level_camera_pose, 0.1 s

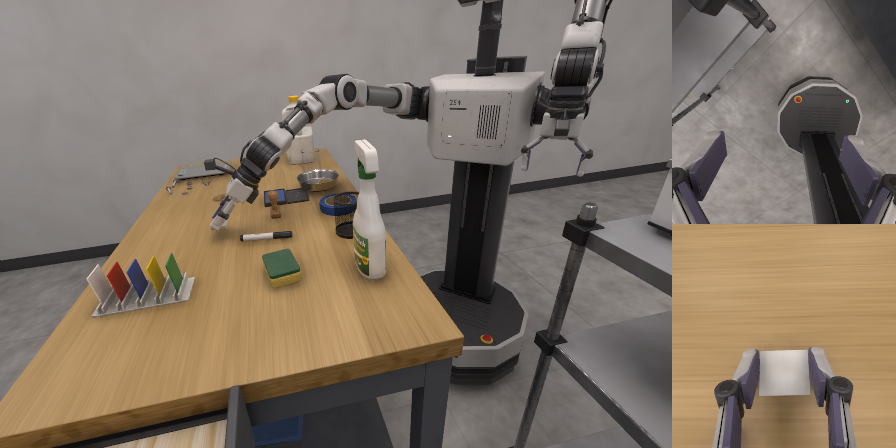R -344 378 815, -66 73 -15, -22 0 97, 44. L 477 281 751, 0 100 0, -83 0 55, 96. Camera 1339, -3 45 89, 100 7 0
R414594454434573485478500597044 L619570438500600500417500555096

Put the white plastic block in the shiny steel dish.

R416579456433573486479500598026
